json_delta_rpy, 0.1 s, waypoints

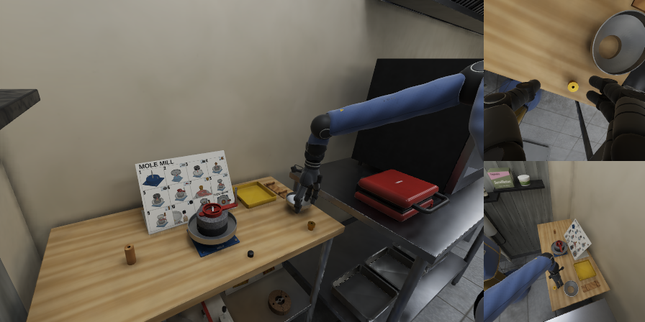R 701 -389 132, 1 1 -100, 30 -95 -1, 88, tips 0 -56 177, 15 54 178, -15 54 178. Base. Camera 146 287 666, 78 -49 -39, -51 -86 5

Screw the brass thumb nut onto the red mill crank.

{"arm": {"position": {"x": -20.4, "y": -34.4, "z": -30.0}, "rotation": {"roll": -0.3, "pitch": 0.3, "yaw": 9.0}, "thumb": {"thumb_x": 0.0, "thumb_y": -1.1, "thumb_z": 0.0}, "index": {"index_x": 0.0, "index_y": 0.3, "index_z": 0.0}, "middle": {"middle_x": 0.0, "middle_y": 0.3, "middle_z": 0.0}}, "base": {"forward": 0.0, "left": 0.1, "turn_left": 0.0}}
